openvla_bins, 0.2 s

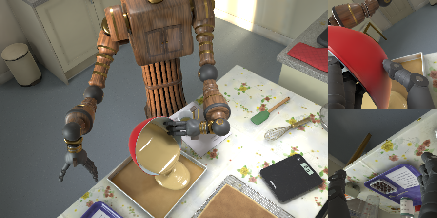R -370 295 1370, -2 88 48, 98 -6 17, 126, tips 0 -75 145, 23 74 147, 0 74 147, -23 74 147. L 26 87 1427, -93 4 36, 36 0 93, 1, tips 0 9 142, 23 -35 147, 0 -10 144, -23 2 143. Camera 1301, -10 -66 -75

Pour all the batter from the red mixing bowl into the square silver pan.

128 128 128 128 128 128 255 128 128 128 128 128 128 128 128 128 128 128 128 128 127 127 133 126 129 0 128 128 128 128 128 128 128 128 128 128 128 128
